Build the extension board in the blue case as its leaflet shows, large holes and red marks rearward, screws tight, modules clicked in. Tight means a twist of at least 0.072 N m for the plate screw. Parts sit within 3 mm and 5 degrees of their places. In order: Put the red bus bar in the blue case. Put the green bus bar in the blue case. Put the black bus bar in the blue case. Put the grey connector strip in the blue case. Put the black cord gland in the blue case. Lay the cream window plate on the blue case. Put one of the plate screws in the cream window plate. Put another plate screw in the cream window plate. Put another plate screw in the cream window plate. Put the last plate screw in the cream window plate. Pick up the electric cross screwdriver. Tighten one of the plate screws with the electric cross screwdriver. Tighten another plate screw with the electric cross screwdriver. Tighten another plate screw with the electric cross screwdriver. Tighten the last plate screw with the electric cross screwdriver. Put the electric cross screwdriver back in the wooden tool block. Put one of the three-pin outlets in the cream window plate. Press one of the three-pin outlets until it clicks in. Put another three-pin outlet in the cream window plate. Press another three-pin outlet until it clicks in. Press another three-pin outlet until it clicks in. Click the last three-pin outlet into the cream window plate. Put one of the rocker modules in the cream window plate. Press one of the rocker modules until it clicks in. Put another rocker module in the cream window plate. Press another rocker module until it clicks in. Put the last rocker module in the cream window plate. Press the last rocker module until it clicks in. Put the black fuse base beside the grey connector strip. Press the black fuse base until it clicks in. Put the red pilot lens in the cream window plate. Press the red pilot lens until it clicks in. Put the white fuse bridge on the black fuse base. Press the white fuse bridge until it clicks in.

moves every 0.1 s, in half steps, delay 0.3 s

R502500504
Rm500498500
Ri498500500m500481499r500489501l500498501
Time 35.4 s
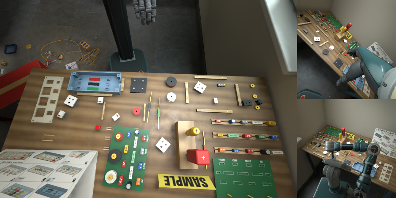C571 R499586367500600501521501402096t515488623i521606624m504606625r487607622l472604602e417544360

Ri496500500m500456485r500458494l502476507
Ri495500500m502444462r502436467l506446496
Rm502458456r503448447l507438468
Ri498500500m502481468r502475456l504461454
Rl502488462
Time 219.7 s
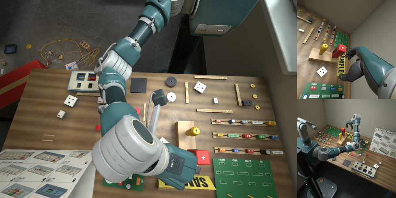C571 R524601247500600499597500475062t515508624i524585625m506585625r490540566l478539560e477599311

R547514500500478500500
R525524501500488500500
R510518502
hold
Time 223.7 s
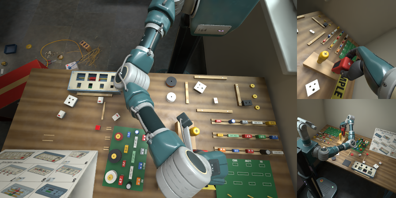C571 R542617245500600500600500500036t515521624i524572625m506572625r490540563l479539557e487605307

Rr500500497l500500498
hold
R504496503r500501497l500501498
R504480503
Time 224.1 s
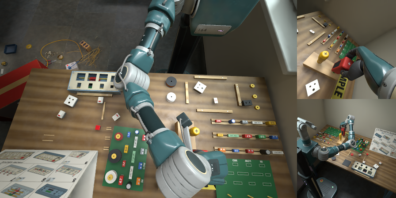C571 R542617245500600500600500499036t515521624i524571625m506572625r490540559l479539554e487605307

R504458503
R502428504r500501499l500501499
R502410504
R499416503
R493434504r499501499l500501499
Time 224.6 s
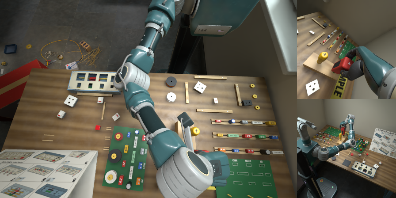C571 R542609245500600500600500499036t515521624i524571625m506572625r490541557l479541552e488601305

R472460503e489466501
R453476504e466468513
R445488506
R452490507
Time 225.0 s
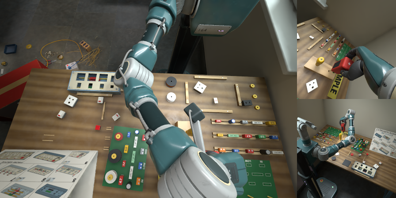C571 R540596245500600500600500500036t515521624i524571625m506572625r490542557l478542551e489592304

R475494504
hold
hold
hold
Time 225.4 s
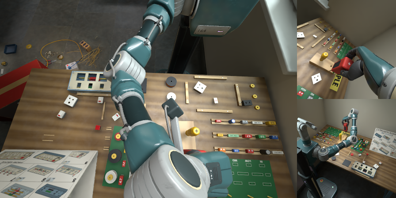C571 R529594246501600500600499499036t515521624i524571625m506571625r490542556l478542551e483590307

B499499499
B494496491
B484491476
B472484457
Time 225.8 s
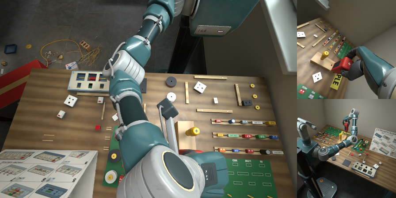C571 R529594246500600500600500499036t515521624i524571625m506571625r490542556l478542551e483590307

B462479443
B456476434
B454475431
B456476433
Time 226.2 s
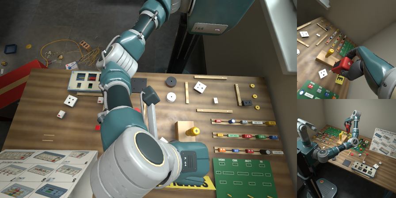C571 R509594261500600500599500489036t515521624i524571625m506571625r490542556l478542551e468590326

B462479441
B470484454
B480489470
B492495487
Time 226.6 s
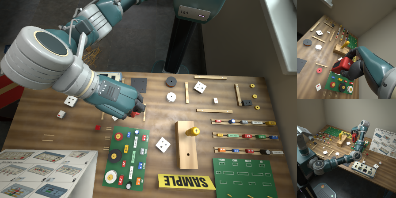C571 R475594294501600500595499470036t515521624i524571625m506571625r490542556l478542551e449590365

R504498498
hold
hold
hold
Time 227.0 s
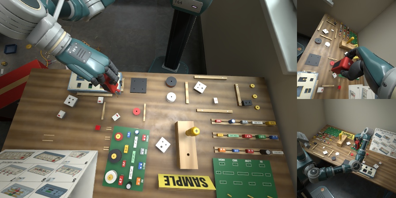C571 R467594304500600500593499464036t515521624i524571625m506571625r490542556l478542551e445589376

hold
hold
hold
hold
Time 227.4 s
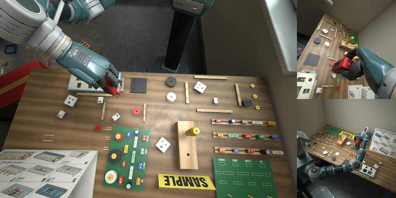C571 R467594303500600500594500465036t515521624i524571625m506571625r490542556l478542551e445590376

hold
hold
R501496511500514500500
R497498520500530500500
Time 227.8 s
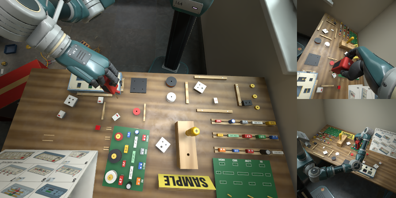C571 R467594303500600500594500465036t515521624i524571625m506571625r490542556l478542551e445590376

R492500533500550500500
R490502541497566499500
R489506548497580499500
R488510551499584498500
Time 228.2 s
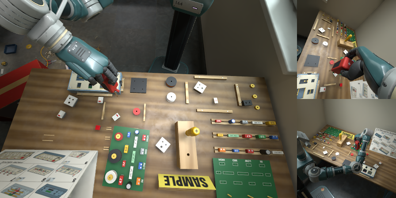C571 R466595307500600500585500447036t515521624i524571625m506571625r490542556l478542551e440593382

R490520546499576498500
R492528538499564498500
R497532524501542497500
R500528513502524499500
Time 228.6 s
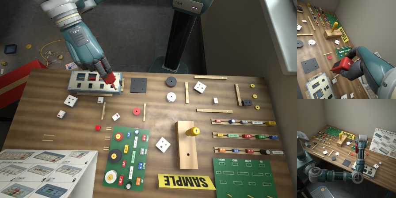C571 R463598317500600498542499409036t515521624i524571625m506571625r490542556l478542551e431599399

R503518505t505540485i497479494m499480492r500501499
hold
hold
hold
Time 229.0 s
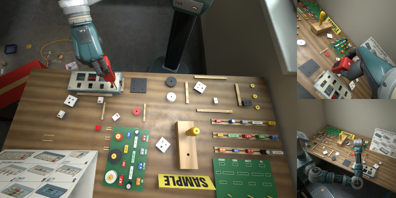C571 R462604320500600499522499402036t515521624i523571625m506571625r490543556l478542551e429602406

hold
hold
hold
R501506506
R498514510
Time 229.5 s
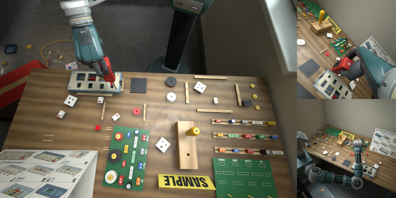C571 R462604320500600499522499403036t516521624i523571625m505571625r490543556l478542551e429602405

R497520508e493504522
R502518504
R503510501
R504510500
Rt503540485
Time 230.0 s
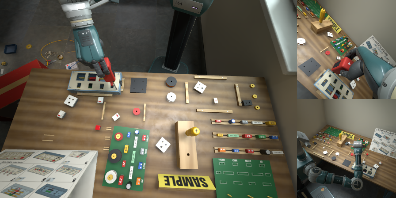C571 R462607321500600499522498403036t516521624i523571625m505571625r490543556l478542551e428602409

hold
hold
hold
hold
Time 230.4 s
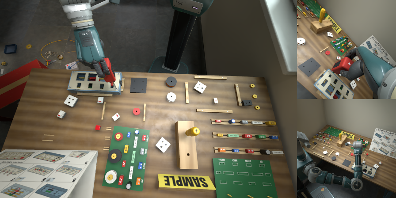C571 R462607321500600498522498403036t516521624i523571625m505571625r490543556l478542551e428603409

hold
hold
hold
R503510501t502540485
